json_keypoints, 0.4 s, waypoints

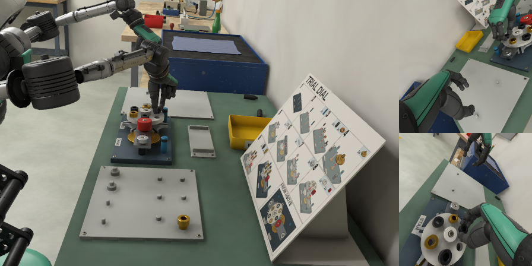R 582 103 73, 1 1 -100, 27 96 1, 16, tips 15 31 124, 24 61 125, 6 62 125, -10 43 55, -22 42 50. L 544 385 137, 1 0 -100, -89 45 0, 45, tips 15 -16 124, 24 -76 125, 6 -76 125, -10 -41 66, -21 -39 60. Base. Camera 576 -1062 505, 11 91 -40, 99 -8 9
{"right": {"points": [580.7, 101.0, 193.1, 576.7, 85.3, 72.9, 586.3, 119.8, 73.4], "thumb": [14.8, 30.5, 123.9], "index": [24.1, 61.1, 125.0], "middle": [6.0, 61.7, 124.6], "ring": [-10.5, 42.7, 55.5], "little": [-22.1, 42.0, 50.5]}, "left": {"points": [542.7, 384.6, 256.8, 514.4, 399.6, 136.7, 572.6, 370.5, 137.0], "thumb": [14.6, -16.4, 124.4], "index": [24.0, -76.5, 125.2], "middle": [6.0, -76.4, 125.1], "ring": [-9.6, -40.7, 66.1], "little": [-21.4, -39.1, 59.7]}, "base": [0.0, 0.0, 0.000]}

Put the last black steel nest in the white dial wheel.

{"right": {"points": [580.5, 100.6, 189.7, 575.6, 82.0, 69.5, 586.6, 122.1, 70.0], "thumb": [14.9, 28.0, 124.0], "index": [24.4, 64.4, 125.4], "middle": [6.0, 65.0, 125.2], "ring": [-10.7, 42.9, 55.2], "little": [-21.5, 41.5, 51.3]}, "left": {"points": [542.6, 384.3, 256.9, 514.2, 399.4, 136.8, 572.6, 370.3, 137.1], "thumb": [14.7, -16.5, 124.4], "index": [23.9, -76.5, 125.2], "middle": [5.9, -77.1, 125.1], "ring": [-9.6, -40.7, 66.3], "little": [-21.2, -39.1, 59.7]}, "base": [0.1, 0.0, 0.000]}
